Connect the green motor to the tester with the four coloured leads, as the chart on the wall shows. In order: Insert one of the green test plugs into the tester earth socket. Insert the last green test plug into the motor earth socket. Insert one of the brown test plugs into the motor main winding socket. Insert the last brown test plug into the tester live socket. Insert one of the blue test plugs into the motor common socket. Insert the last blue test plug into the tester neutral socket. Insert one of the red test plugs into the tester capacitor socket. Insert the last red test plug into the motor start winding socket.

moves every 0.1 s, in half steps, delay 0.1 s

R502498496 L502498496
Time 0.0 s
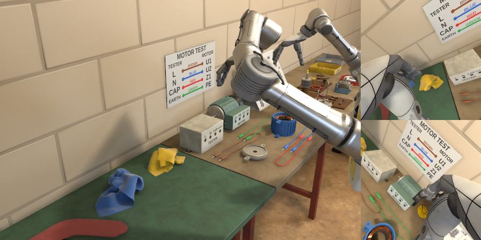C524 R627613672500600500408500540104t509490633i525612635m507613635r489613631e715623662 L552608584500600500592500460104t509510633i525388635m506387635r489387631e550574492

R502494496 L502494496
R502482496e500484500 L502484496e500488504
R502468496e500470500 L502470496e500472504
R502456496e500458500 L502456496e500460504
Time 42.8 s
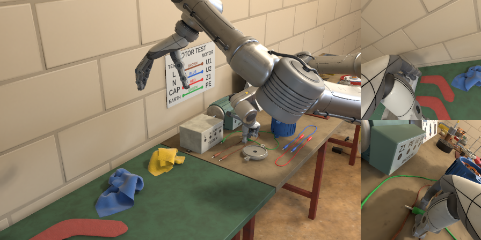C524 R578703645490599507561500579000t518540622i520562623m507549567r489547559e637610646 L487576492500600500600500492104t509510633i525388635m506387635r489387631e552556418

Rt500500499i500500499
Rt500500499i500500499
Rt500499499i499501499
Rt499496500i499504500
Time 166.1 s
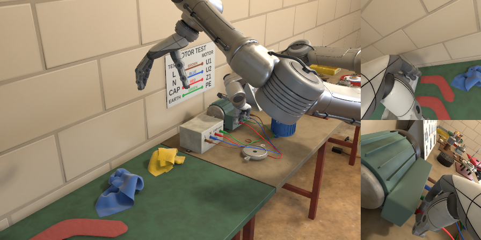C524 R571689668491599508565500576000t518542621i519562623m507548568r489546560e634597647 L487576492500600500600500492104t509510633i525388635m506387635r489387631e552557418

Rt502517493i504483491
Rt500500499i500499500
Rt500499500i500501500
hold
Rt500500499i500500499
Ri500500499
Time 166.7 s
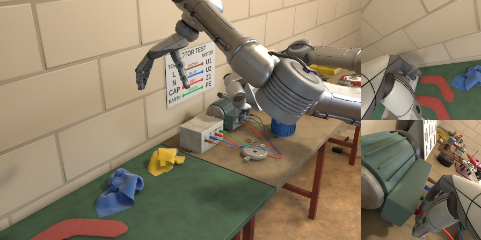C524 R571689668491599508565500576001t518539621i519565623m507548568r489546560e634597647 L487576492500600500600500492104t509510633i525388635m506387635r489387631e552557418

Rt499496499i499504499m500500501r500500501
Rt499493501i500505500m500499506r500498505
Ri499504501r500499506
Rm500500507r500499506
R504492499m500500506r500499506
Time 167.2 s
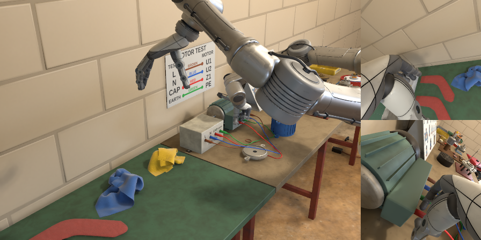C524 R571689668491599508565500576009t517533622i518569623m507547574r489545565e634597647 L487576492500600500600500492104t509510633i525388635m506387635r489387631e552557418

R507478498m500500505
R518464489r500499503
R535456473i500499500m500500502
R554458464500490500500
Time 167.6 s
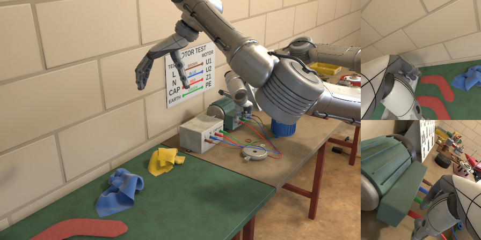C524 R573684666490599508565500576010t517533622i518570624m507547579r489543571e636594649 L487576492500600500600500492104t509510633i525388635m506387635r489387631e552557418

R570470460500472500500e550456529
R577482466499458498500t499496500i499503500
R575488472499452498500t499493500i499507500
R569490477498450499500t499490500i499510500
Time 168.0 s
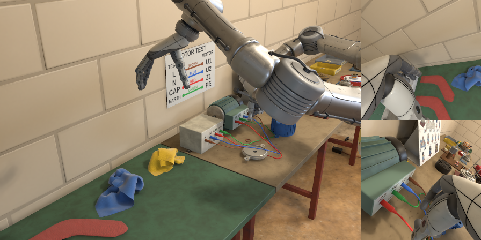C524 R587678658489599506547500588012t516530622i518571624m507547580r489543571e648584655 L487576492500600500600500492104t509510633i525388635m506387635r489387631e552557418

R567490476498450499500t499491500i499509500
R567490476498450499500
R567488476500450500500
R567488476500450500500
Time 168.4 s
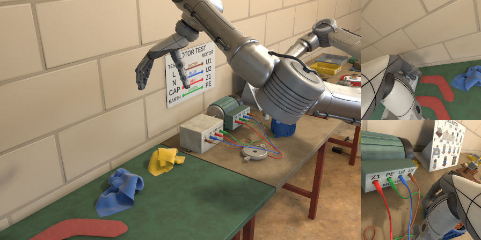C524 R601676653487599501511500599027t515521622i517581624m507547580r489543571e664577660 L487576492500600500600500492104t509510633i525388635m506387635r489387631e552557418

R567490478500450500500
R565490477500450500500
R561490478498454499500
R551492482498462499500e568478497
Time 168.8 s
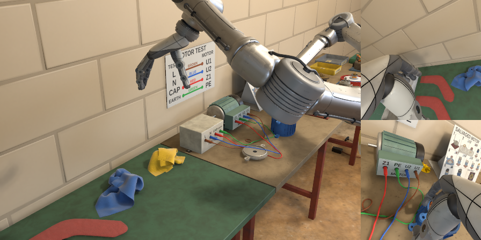C524 R615674648488599497474499597028t515520622i517581624m507547580r489543571e682572662 L487576492500600500600500492104t509510633i525388635m506387635r489387631e552557418

R537494488500474500500e547482497
R521496494500484500500e528490498
Re511498499
R502498499
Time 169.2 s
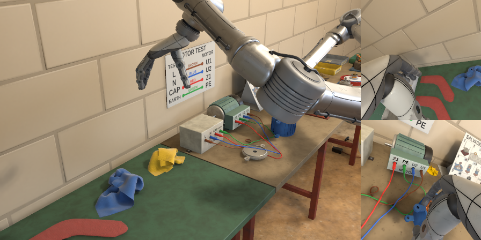C524 R621673646489599495458500591028t515520622i517581624m507547580r489543571e694568662 L488576492500600500600500492104t509510633i525388635m506387635r489387631e552557418

hold
hold
hold
hold
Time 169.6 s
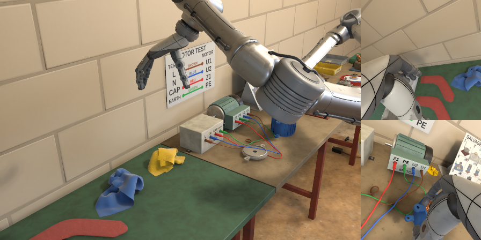C524 R621673646489599495458500591028t515520622i517581624m507547580r489543571e695568662 L487576492500600500600500492104t509510633i525388635m506387635r489387631e552557418

hold
R501498498
hold
hold
hold
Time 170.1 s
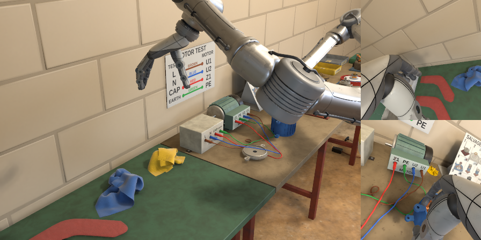C524 R621673646489599495458500591028t515520622i517581624m507547580r489543571e694568662 L487576492500600500600500492104t509510633i525388635m506387635r489387631e552557418

hold
hold
hold
hold
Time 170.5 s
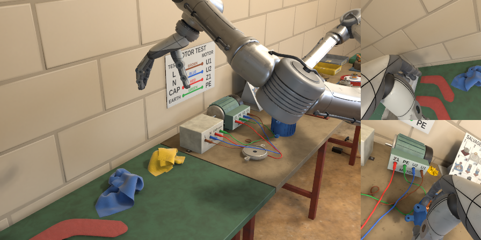C524 R621673645489599495458500591028t515520622i517581624m507547580r489543571e694568662 L487576492500600500600500492104t509510633i525388635m506387635r489387631e552557418

hold
hold
hold
hold
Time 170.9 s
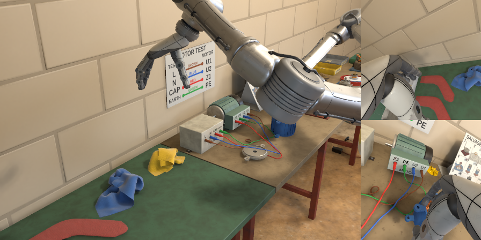C524 R621673645489599495458500591028t515520622i517581624m507547580r489543571e694568662 L487576492500600500600500492104t509510633i525388635m506387635r489387631e552557418

done
